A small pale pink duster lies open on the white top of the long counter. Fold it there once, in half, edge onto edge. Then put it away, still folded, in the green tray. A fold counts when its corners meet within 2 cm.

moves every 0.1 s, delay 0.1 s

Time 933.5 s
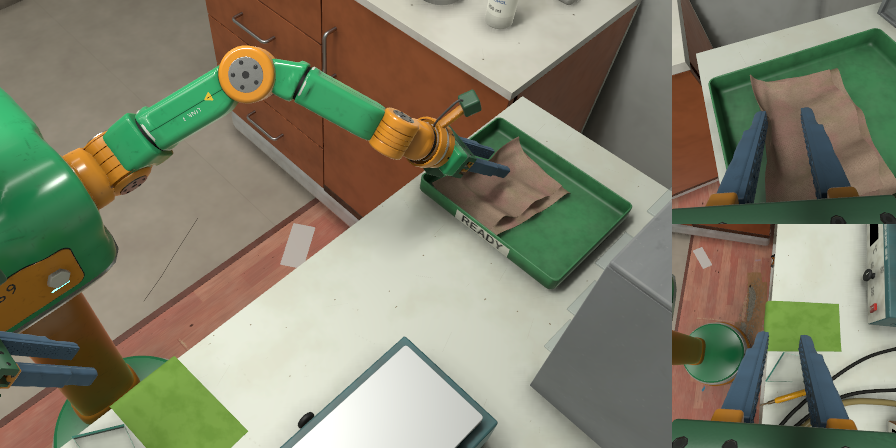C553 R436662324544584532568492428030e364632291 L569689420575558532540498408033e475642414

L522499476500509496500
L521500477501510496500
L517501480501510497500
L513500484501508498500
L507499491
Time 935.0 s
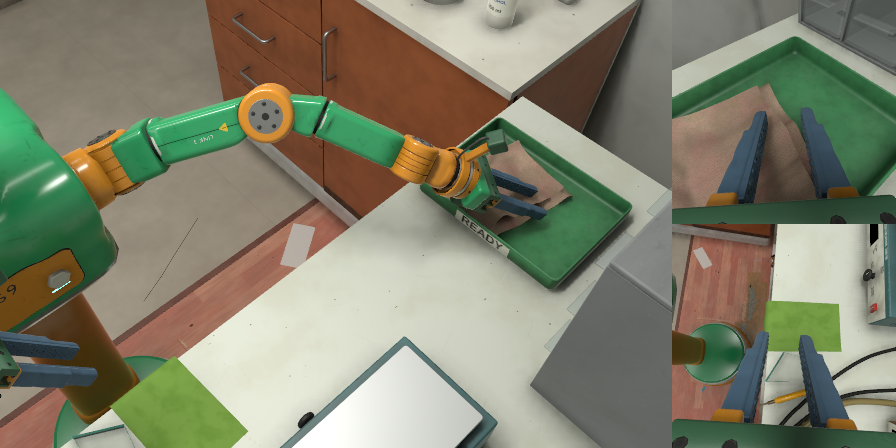C553 R436662324544584532568492428030e364632291 L581694405585551511513500401033e480651407

L497505500
hold
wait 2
L498500500
L498501500
L498502500
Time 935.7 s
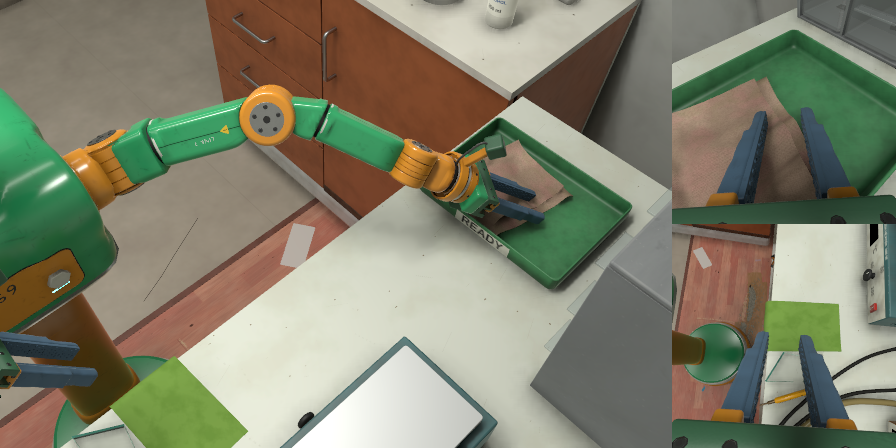C553 R436662324544584532568492428030e364632291 L581695405585551511513500401033e480651407

L498502500
L498501500
L498499500
hold
hold
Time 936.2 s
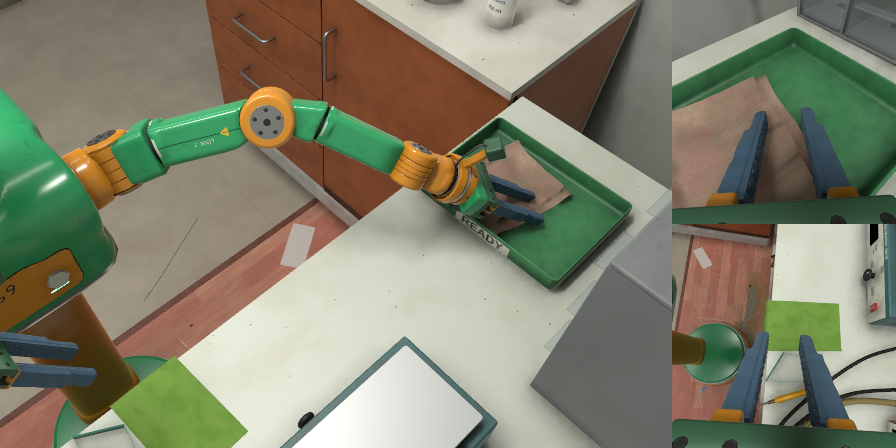C553 R436662324544584532568492428030e364632291 L581696405585551511513500401033e481652407

hold
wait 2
L497500500501500500500
L497500500503501500500
L498500500505501501500
L498500500505501501500
